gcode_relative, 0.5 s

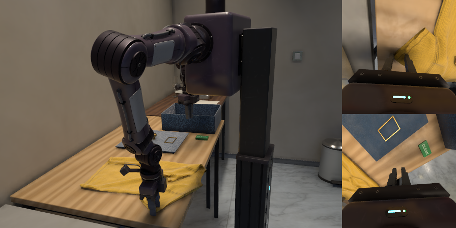R 267 -224 952, 0 0 -100, -34 -94 0, 12. L 149 326 796, 2 -9 -100, 22 -97 9, 31. Base. Camera -270 952 1333, 46 -84 -27, -88 -47 -4

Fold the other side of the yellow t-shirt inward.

T2 G91 G1 X1.3 Y-6.1 Z-1.9 A0.3 B-0.1 C0.0 S7.7
